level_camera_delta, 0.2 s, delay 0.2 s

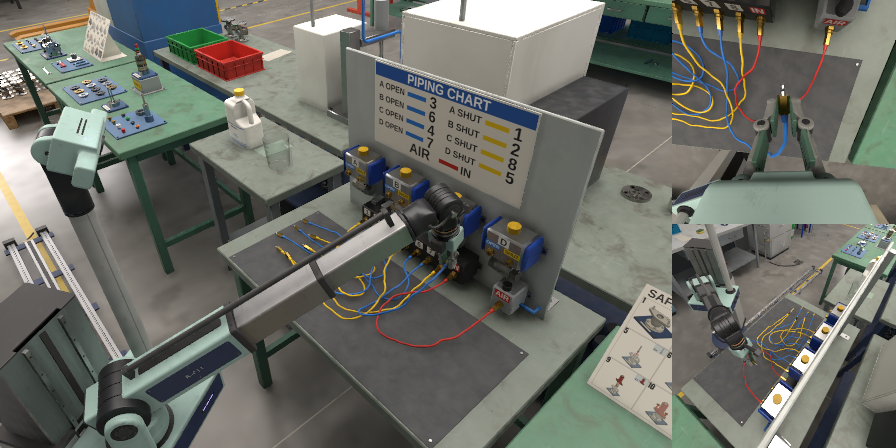R 258 864 960, 17 96 21, 76 0 -65, 14. Base. Camera 1125, -3 61 80, 100 4 0

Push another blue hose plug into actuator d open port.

R583525528500518500486 B500500500
